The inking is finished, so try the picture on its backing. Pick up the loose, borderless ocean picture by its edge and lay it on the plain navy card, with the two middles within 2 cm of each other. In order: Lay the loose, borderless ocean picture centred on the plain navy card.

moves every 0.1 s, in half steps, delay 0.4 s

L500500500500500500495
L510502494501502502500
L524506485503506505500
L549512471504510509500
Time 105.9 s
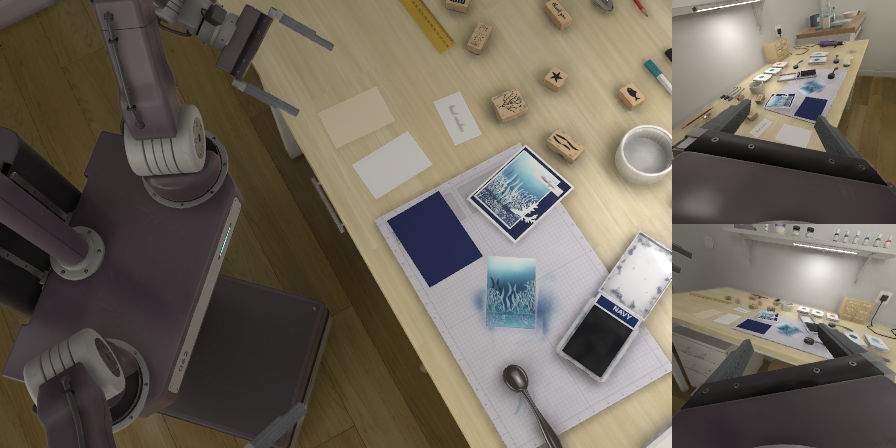C571 R474803270572516568568462437110e418730236 L470790410585535460448541425110e413708411

L573520456505514512500
L584526443507516514500
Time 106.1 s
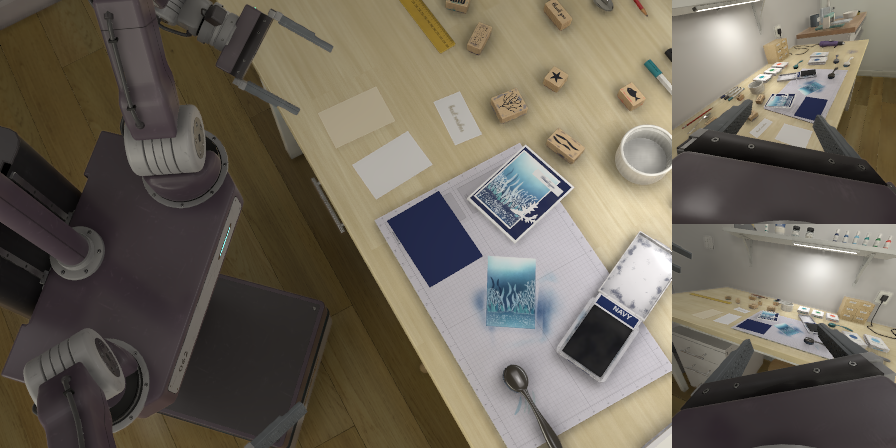C571 R474803270572516568568462437110e418730236 L470790410585535460448541426105e413708411

L586528437507514514500
L584526436507514514500
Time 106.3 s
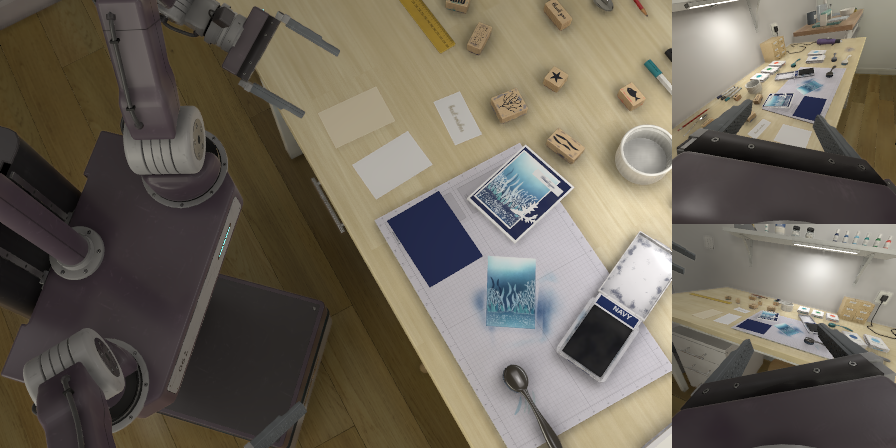C571 R474803270572516568568462437110e418730236 L474791408583538458444541428105e415708411

L581526434507514514500
L579526433507514514500
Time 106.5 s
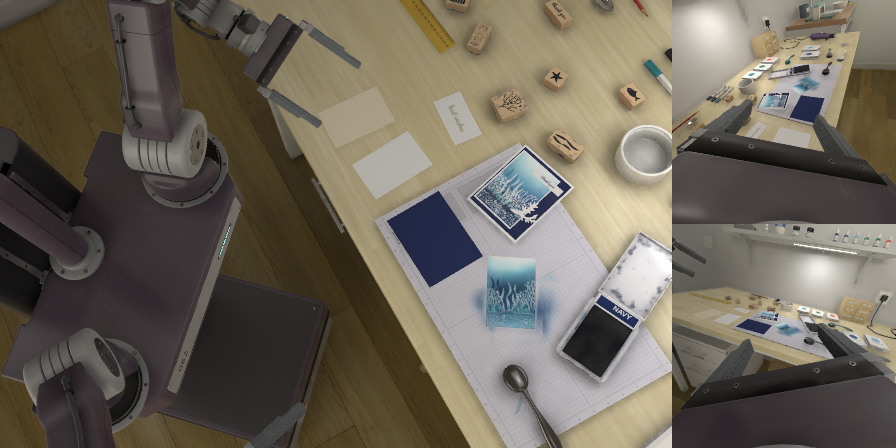C571 R474803270572517568568462437110e418730236 L482794403578542454438539432105e421707409

L577528431507516514500
L575530430507516514500
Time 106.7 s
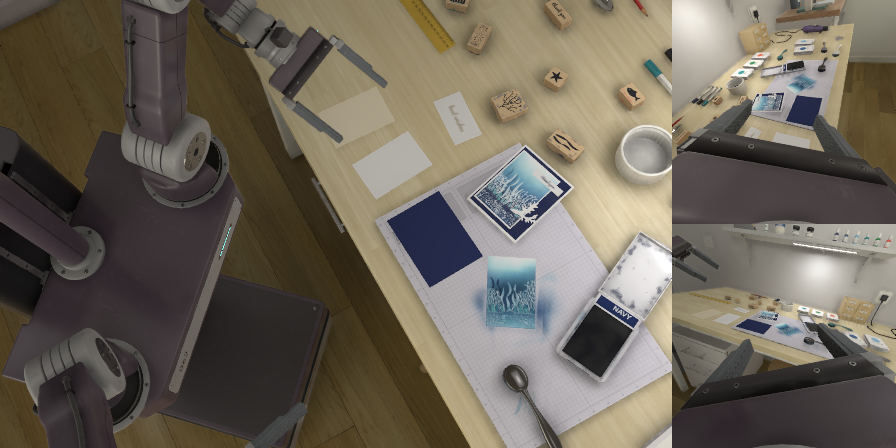C571 R474803270572517568568462437110e418730236 L492797396573548451432537437105e428707406

L574530428505514512500
L572532427505514512500
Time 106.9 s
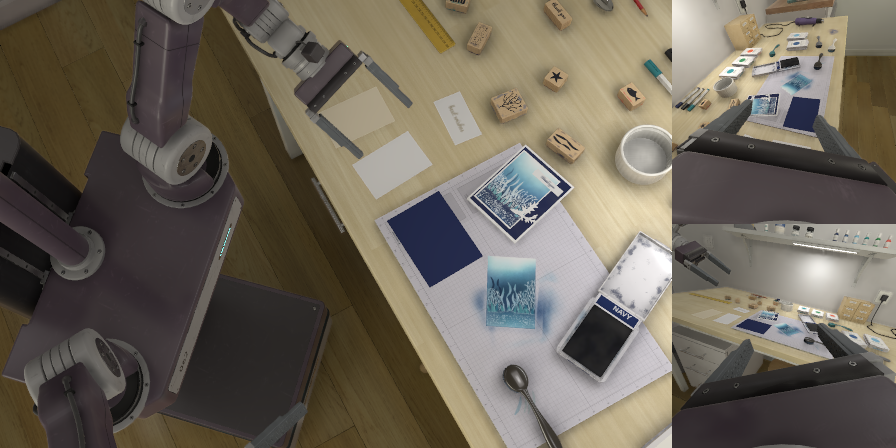C571 R474803270572517568568462437110e418730236 L500800388567553448427535442105e434707403

L570534427507516514500
L568536426507516514500
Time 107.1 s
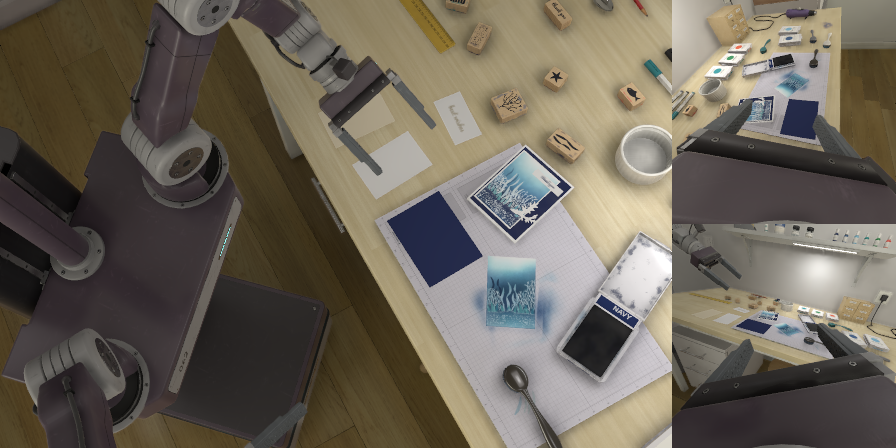C571 R474803270572517568568462437110e418730236 L509803381560558445421532448105e441708400

L568538426507514512500
L565542428505514512500
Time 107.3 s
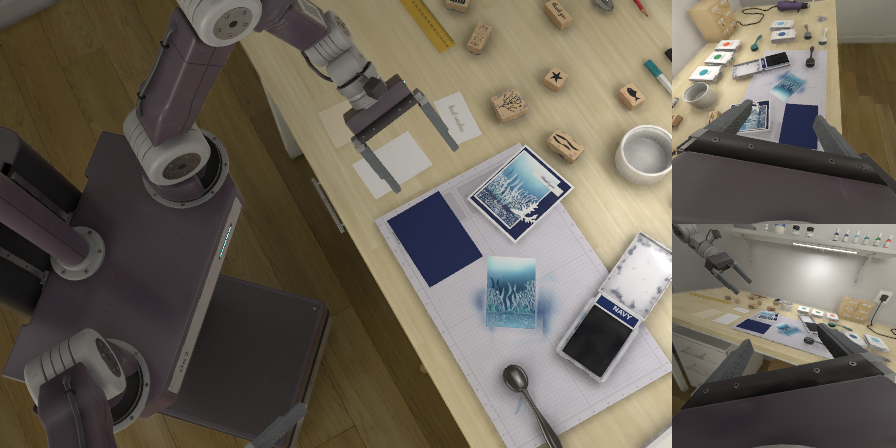C571 R474803270572517568568462437110e418730236 L517807373554562443417529453105e448710396

L562544427505514512500
L559548428507516514500
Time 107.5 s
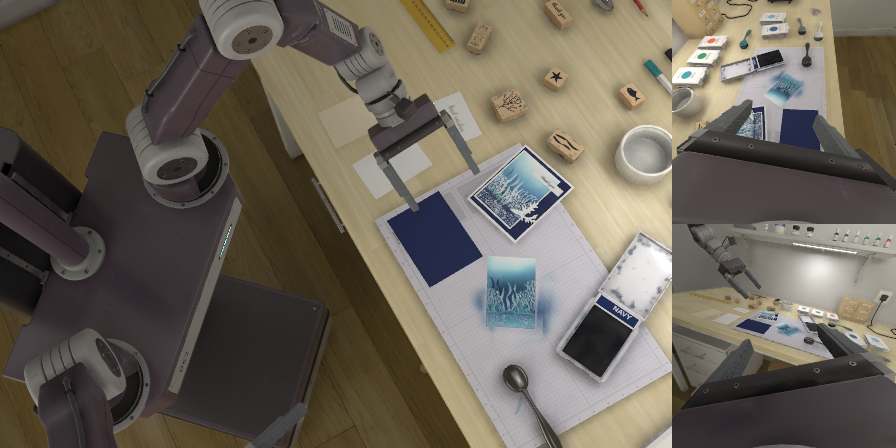C571 R474803270572517568568462437110e418730236 L524811365546566441412525459105e455714393

L557554428507516514500
L552562431505514512500
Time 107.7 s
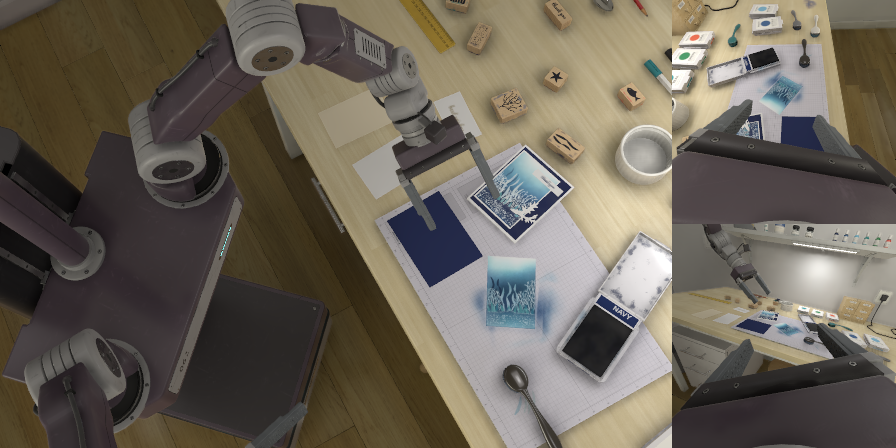C571 R474804270572517568568462437110e418730236 L533816355538571440408520466105e465721387

L545568435505514512500
L532566448505514512500
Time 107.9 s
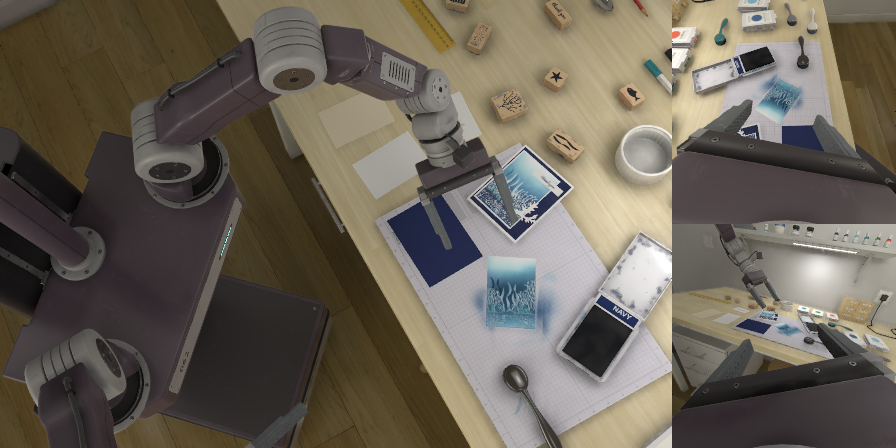C571 R474804270572517568568462437110e418730236 L538820349532573440406517470105e469725385

L519562464505514512500
L509548480505514512500
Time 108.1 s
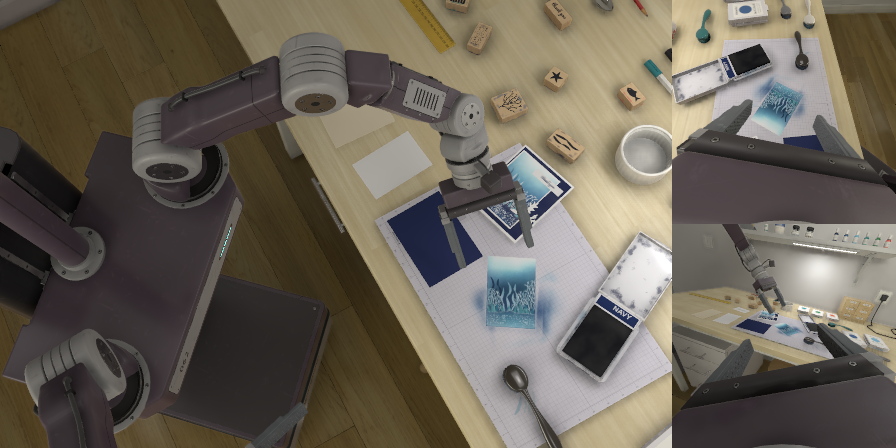C571 R474804270572517568568462437110e418730236 L544827341524576440403512477105e476733381

L500534490504510509500
L496520499503506505500
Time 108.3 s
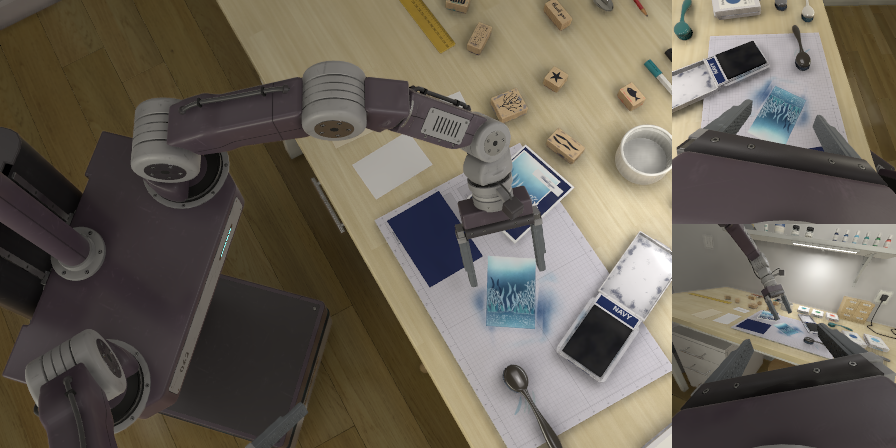C571 R474804270572517568568462437110e418730236 L549834334517579440402508483105e481745377

L496510501
hold
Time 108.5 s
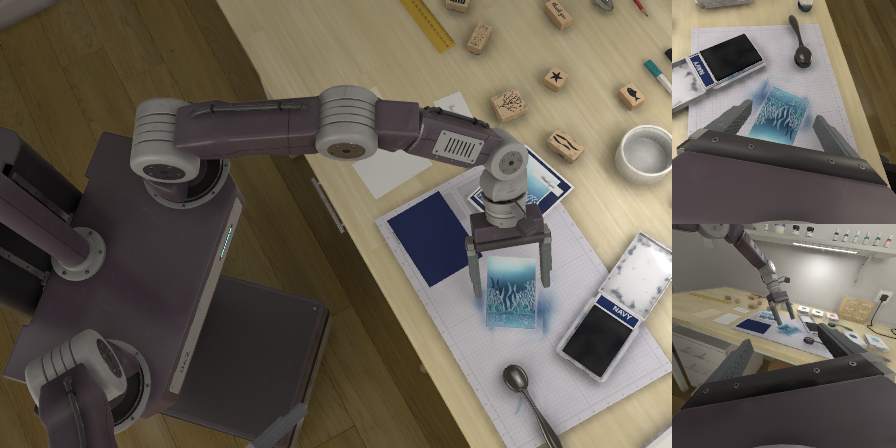C571 R474804270572517568568462437110e418730236 L551840331509581441401503489105e485757374

hold
hold
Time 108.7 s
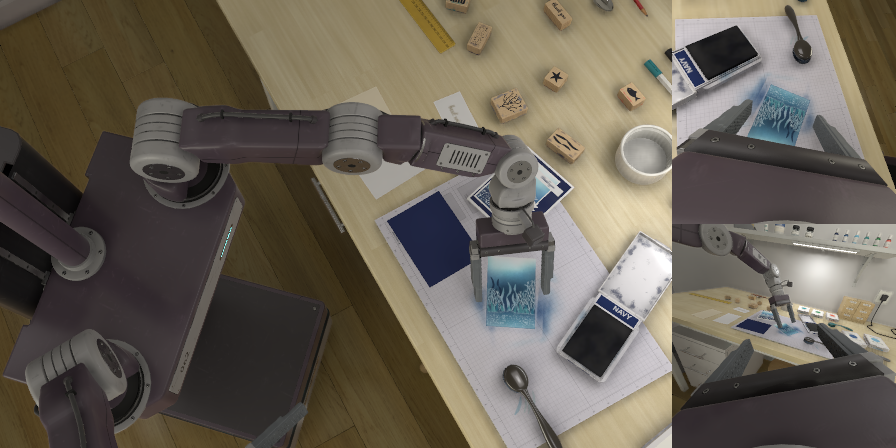C571 R474804270572517568568462437110e418730236 L551843330505582442400500492105e486768373

hold
hold
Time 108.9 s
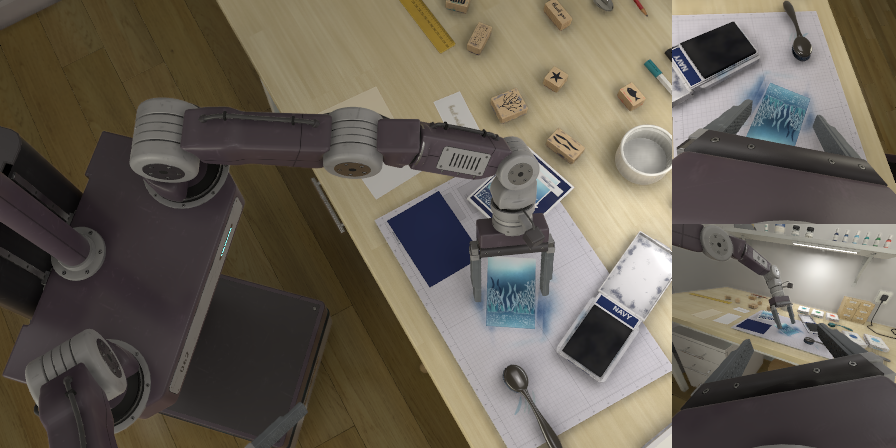C571 R474804270572517568568462437110e418730236 L551844330504582443400500493105e486771373

hold
L495496503
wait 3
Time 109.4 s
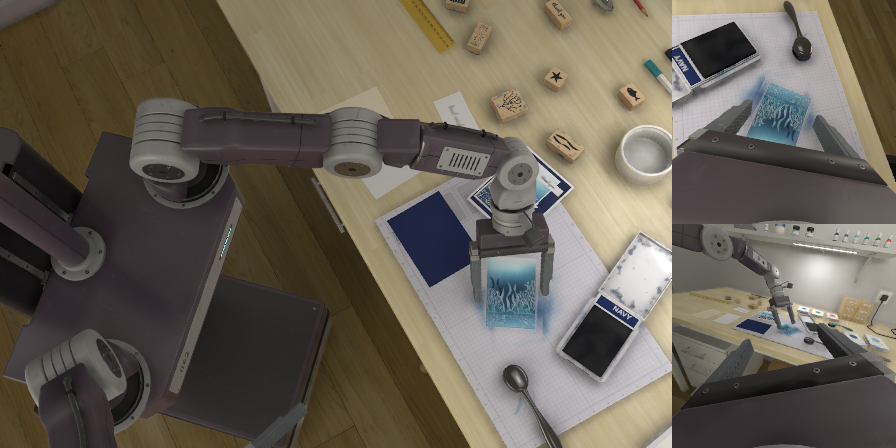C571 R474804270572517568568462437110e418730236 L551844330504582443400500493105e486771373

L498508501500504500500
L496516501500506500500
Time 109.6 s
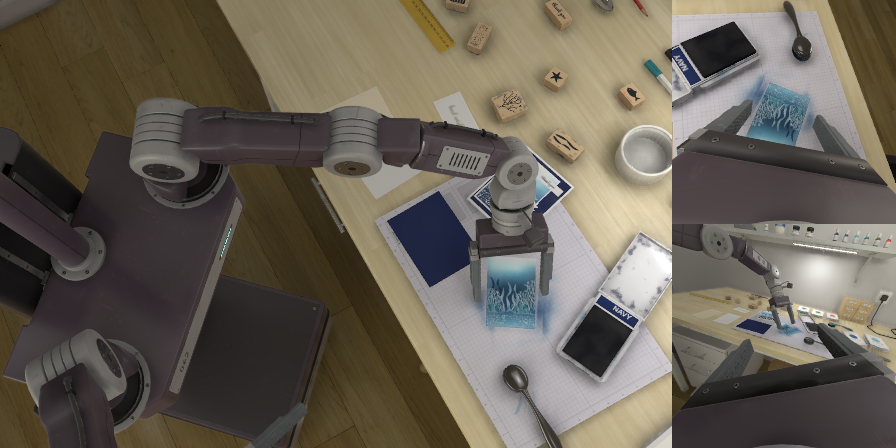C571 R474804270572517568568462437110e418730236 L550844330504582443400500492105e486771373

L496518501
L496514501
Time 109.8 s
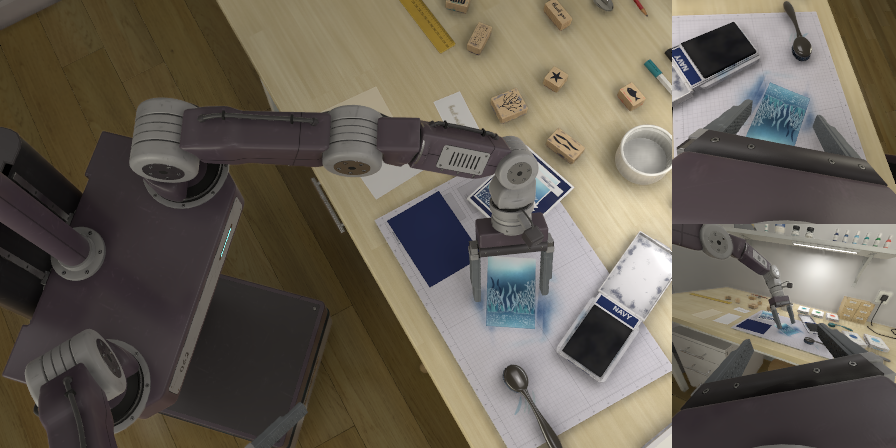C571 R474804270572517568568462437110e418730236 L550844330504582443400500492105e486770373

L496510501e498526500
L498504501e496526499
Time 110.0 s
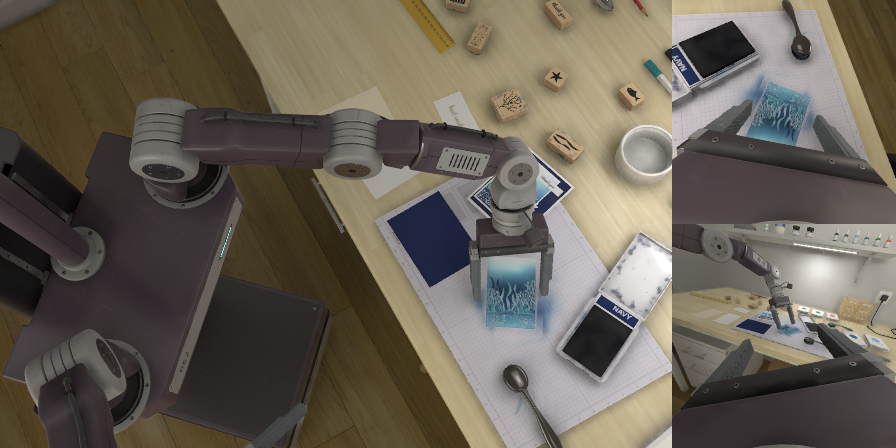C571 R474804270572517568568462437110e418730236 L550845330503582443400500494105e486773373

L498504501
hold
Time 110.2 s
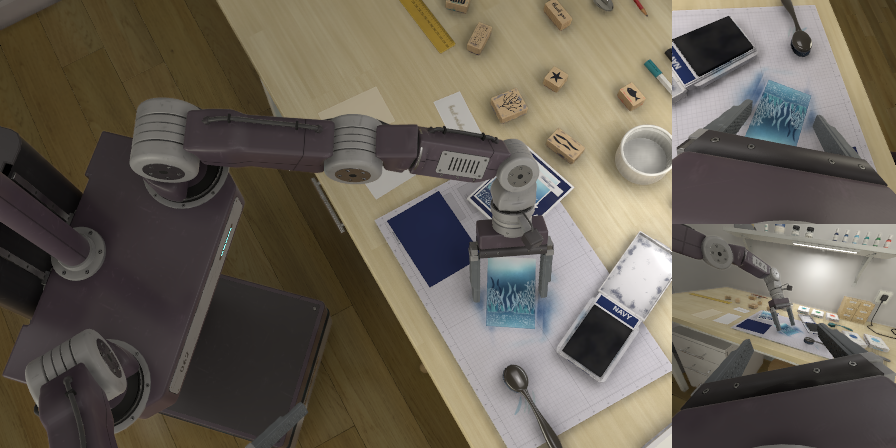C571 R474804270572517568568462437110e418730236 L550848330503582443400500495105e486778373

hold
L498504500500500500475
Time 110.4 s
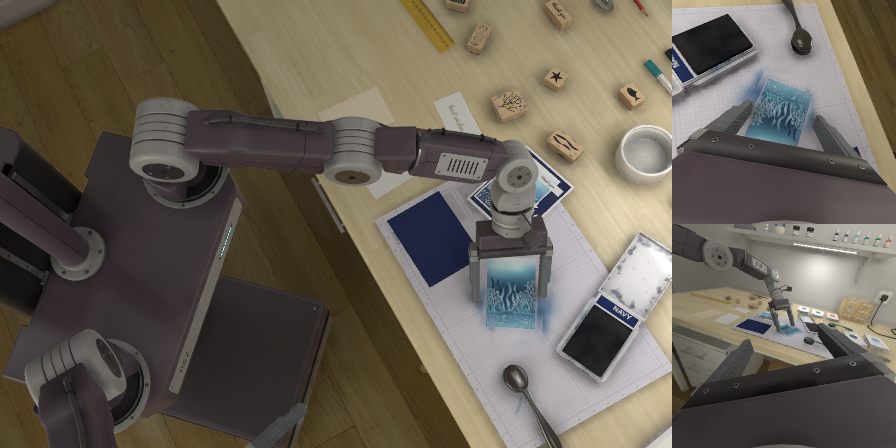C571 R474803270572516568568462437110e418730236 L550848330503582443400500495105e486780373

hold
hold
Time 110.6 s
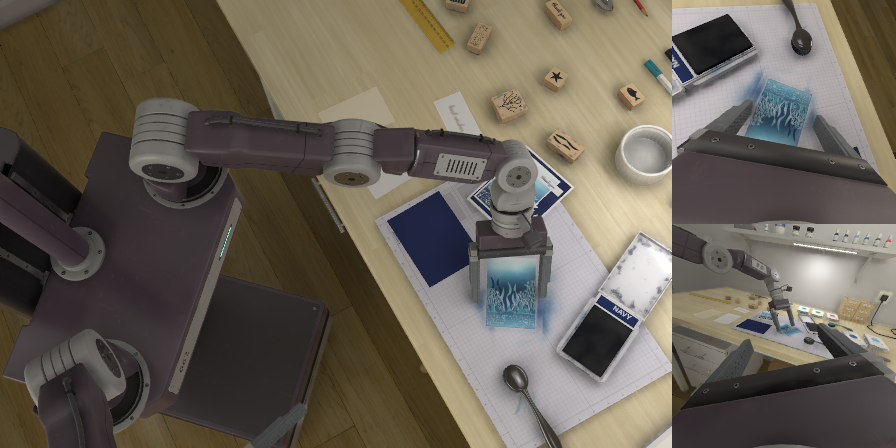C571 R474804270572516568568462437110e418730236 L550848330503582442400500495105e486782373

hold
hold
hold
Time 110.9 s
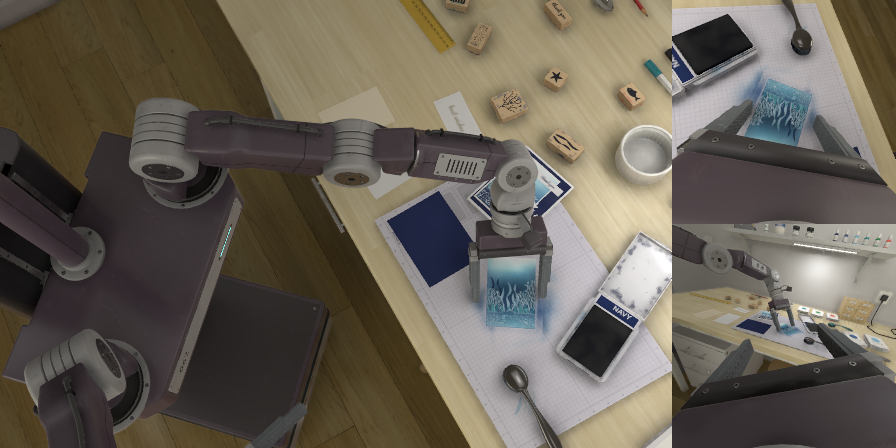C571 R474803270572517568568462437110e418730236 L550848330503582442400500495105e486782373

L500498500500496500500e505472497
L502488499500492500500
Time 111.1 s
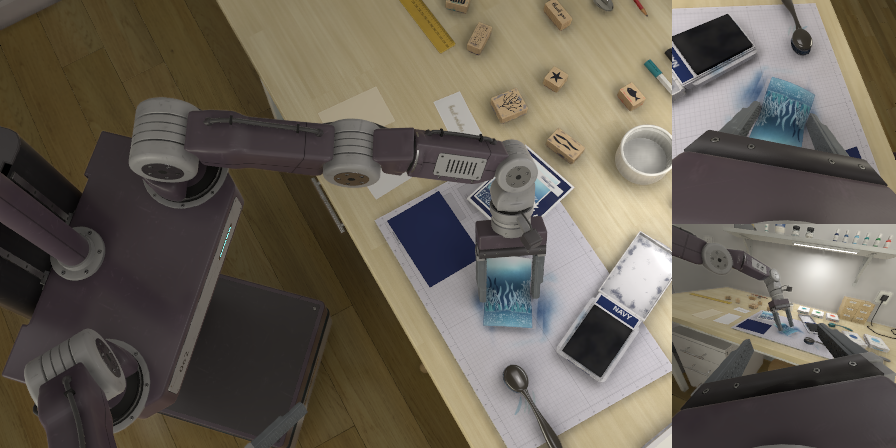C571 R474803270572516568568462437110e418730236 L550848330503582442400500495080e486782373

L498474501500484500500
L490460508500478500497
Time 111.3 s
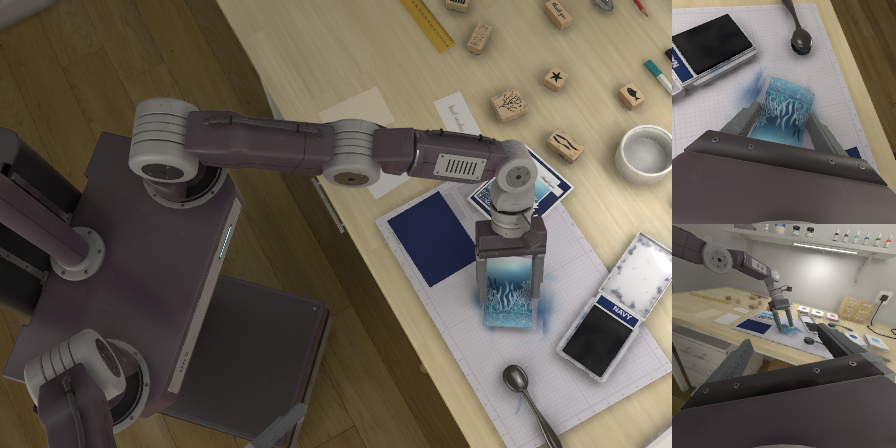C571 R474803270572516568568462437110e418730236 L550848330503582442400500495080e486782373

L487462511502480499509
L488482507502490500500
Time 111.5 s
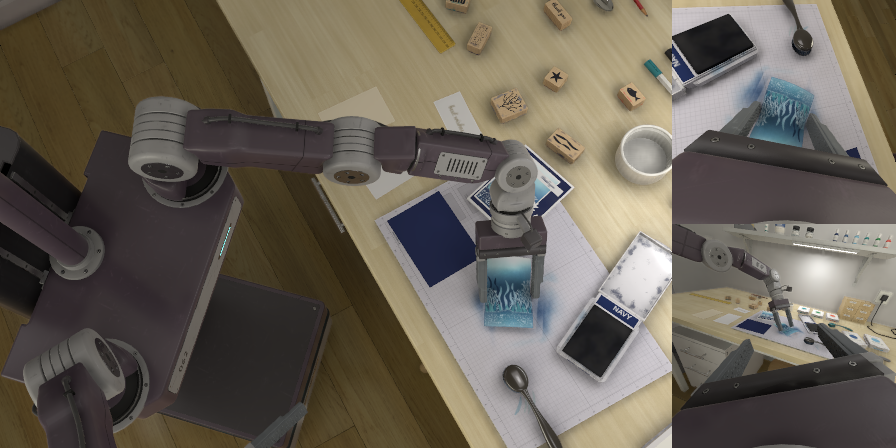C571 R474803270572516568568462437110e418730236 L550848330504582442400500493080e486780373

L494496500
hold
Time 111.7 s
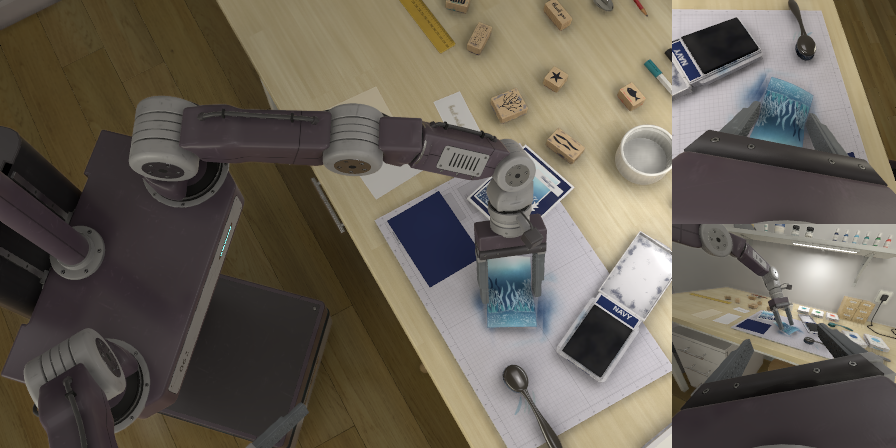C571 R475804270572516568568463437110e418730235 L550843330509582443401500484080e486761373

hold
hold
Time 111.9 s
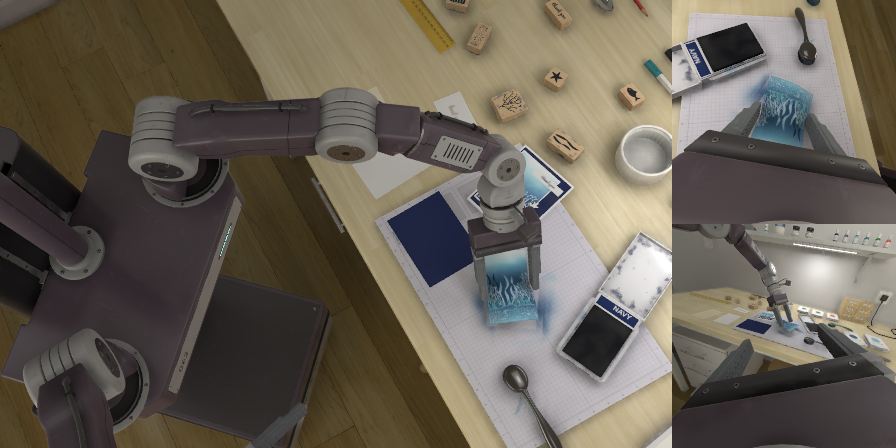C571 R474803270572516568568462437110e418730235 L549841331512582444402501480078e485757373

hold
L484492513500494500500
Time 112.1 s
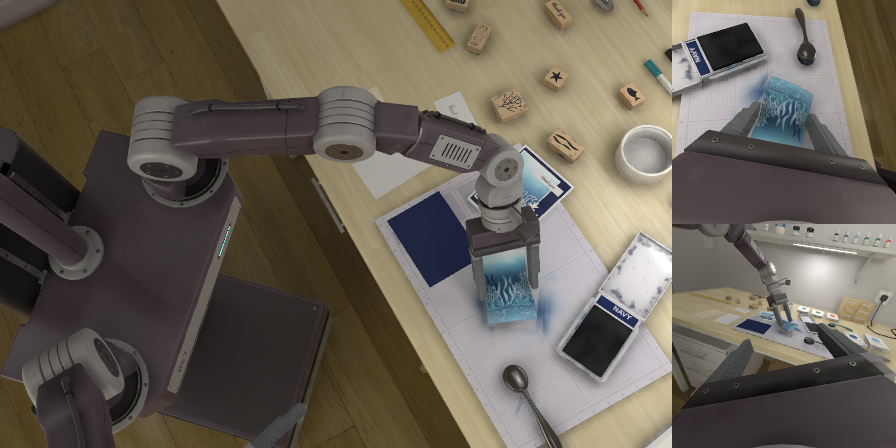C571 R474803270572516568568462437110e418730236 L549841331512582444402500480080e485755373

L468490527500486500500
L448488545500478500500
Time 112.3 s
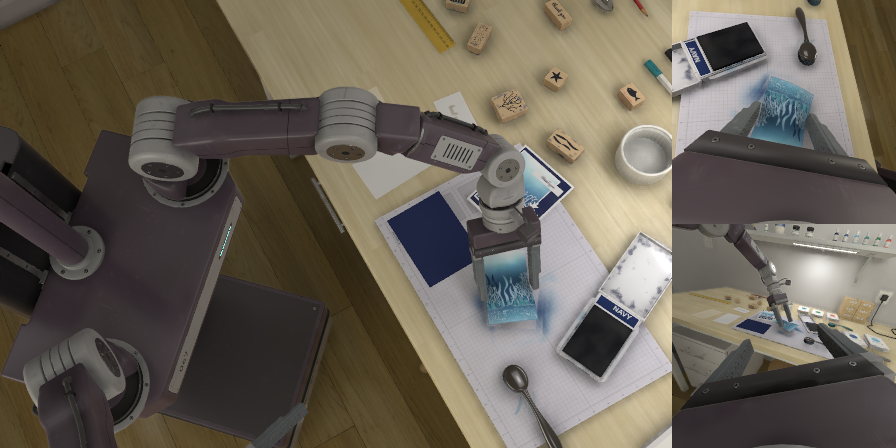C571 R475804270572517568568462437110e418730236 L549841331511582444402500480080e485756373

L434486558500474500500
L426492564502472500500
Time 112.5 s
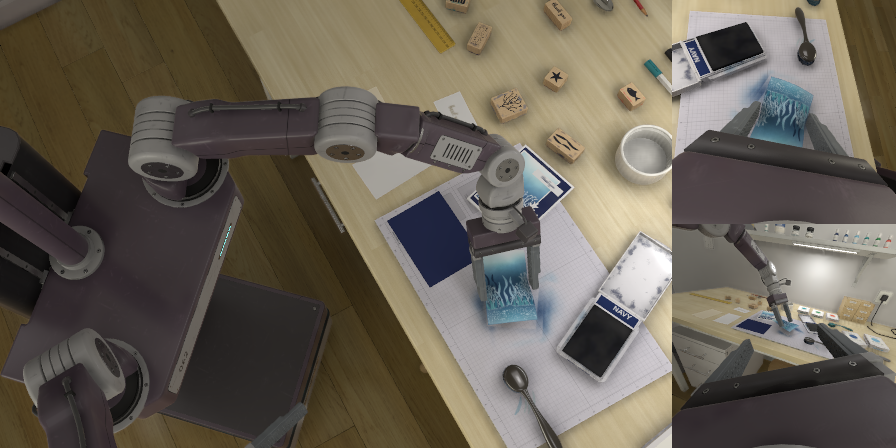C571 R474804270572517568568462437110e418730236 L549841331512582444402500479080e485756373

L424500565501472502500
L427510562501472502500
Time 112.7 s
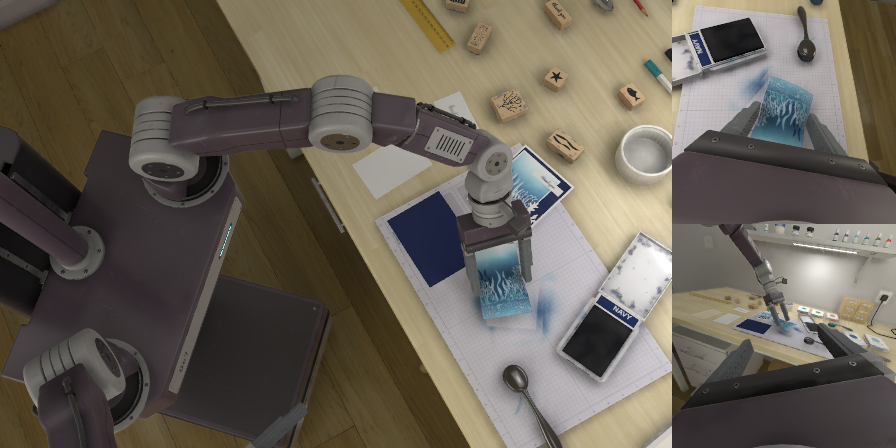C571 R474804270572516568568462437110e418730236 L545840334516582445404500473080e483749374

L432520557501474502500
L446530544501478502500
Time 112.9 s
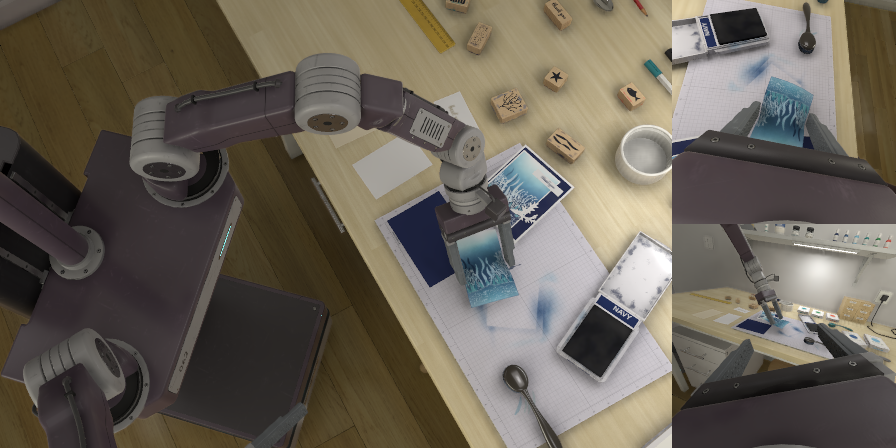C571 R474803270572516568568462437110e418730235 L538839341522582447407501463080e480739377

L463534532501482502500
L479530517
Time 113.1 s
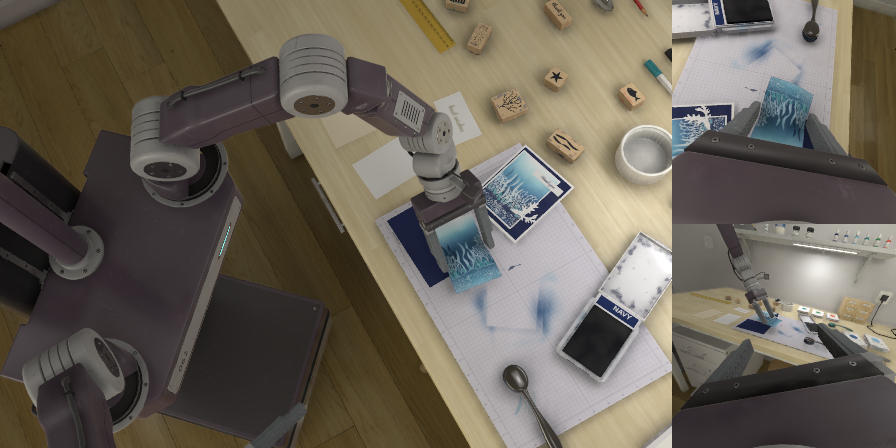C571 R474803270572516568568462437110e418730236 L530839348527582450412501453080e476732380

L490520508
L496510501500500500500
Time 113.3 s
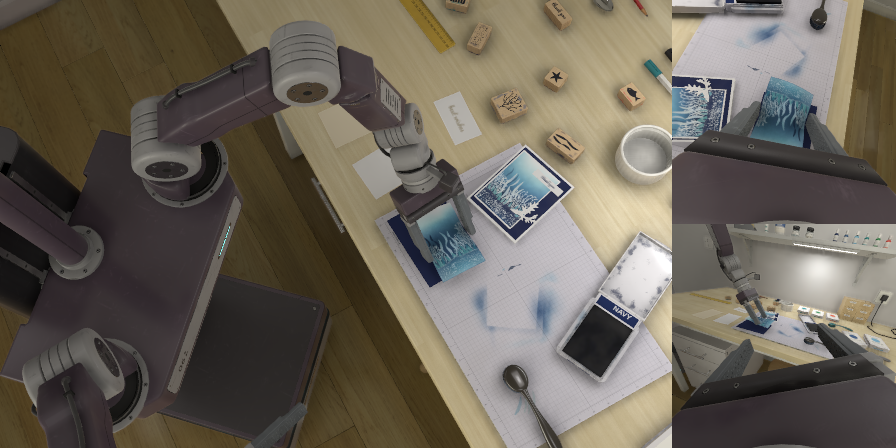C571 R474803270572516568568462437110e418730236 L524841354532582453417500445080e473729382

hold
hold
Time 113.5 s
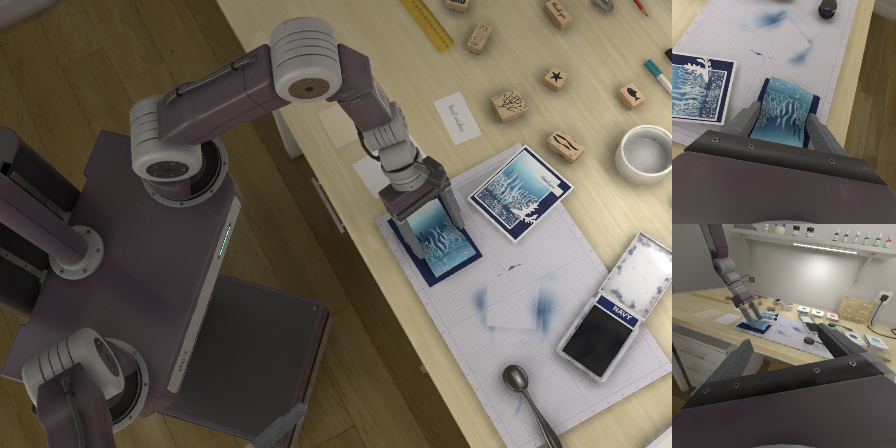C571 R474804270572517568568462437110e418730236 L520845357534583455420500440080e473729384

L498498501
L498498501500500500525
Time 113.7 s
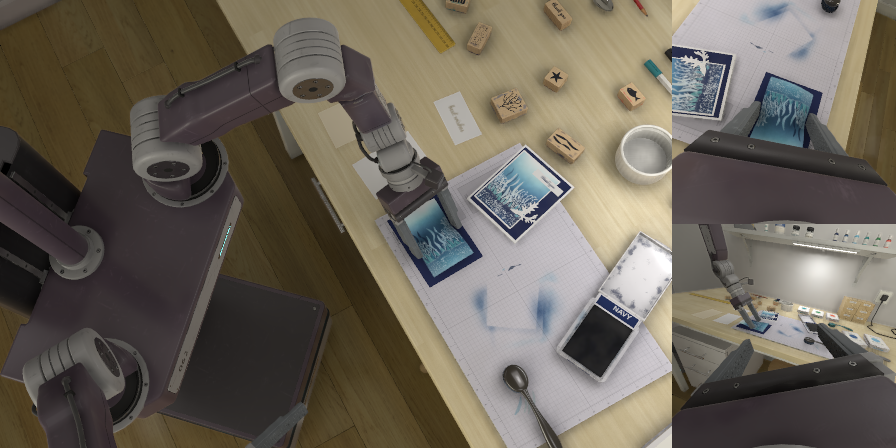C571 R474804270572517568568462437110e418730236 L520847357534583455420500440080e474731385

hold
hold
hold
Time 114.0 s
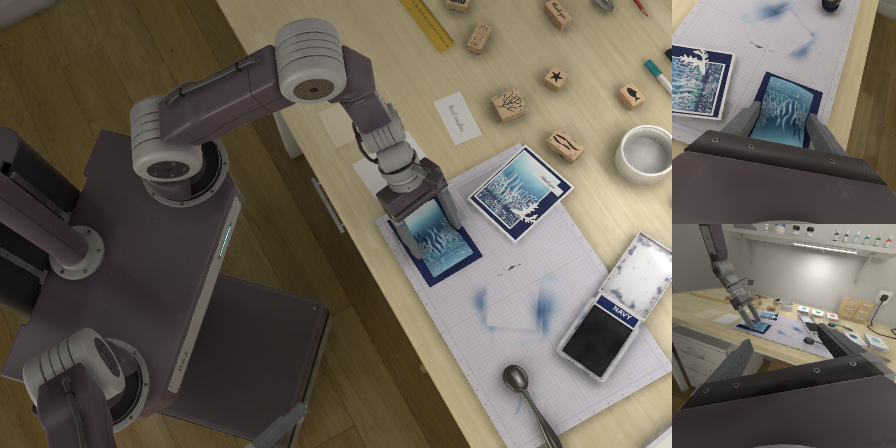C571 R474804270572517568568462437110e418730236 L520847357534583455420500440080e475731385

hold
L500488500
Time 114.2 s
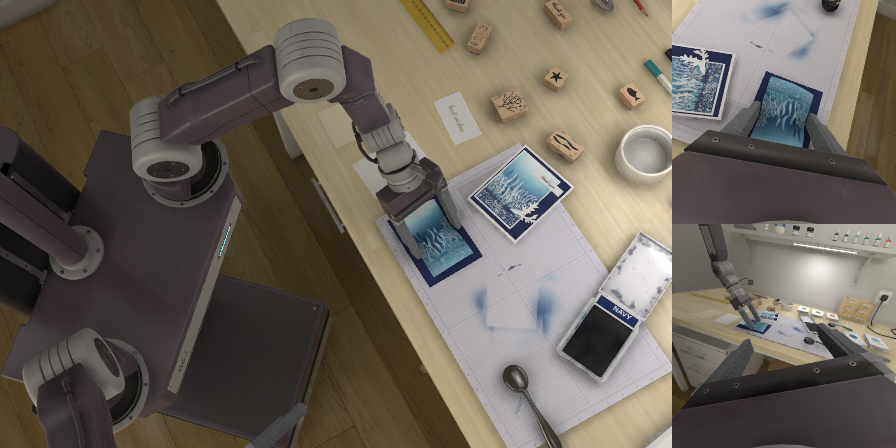C571 R474803270572517568568462437110e418730236 L520847357534583455420500440082e475731385

L498472501
L492448508
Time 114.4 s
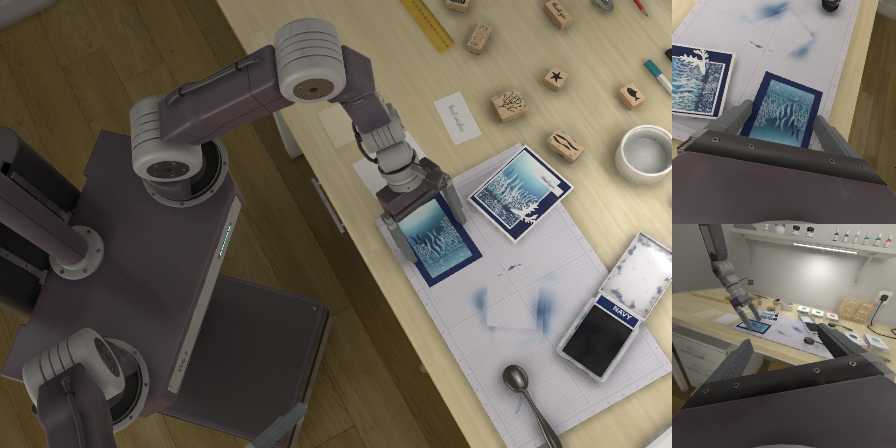C571 R474804270572517568568462437110e418730236 L520847357534583455420500440105e475731385

L485430517
L483422520
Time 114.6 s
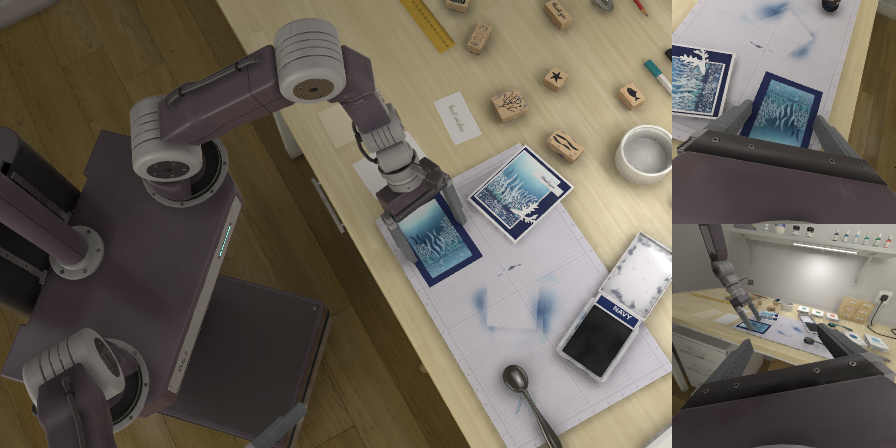C571 R474804270572517568568462437110e418730236 L520847357534583455420500440105e475731385

L483428518
L489456512
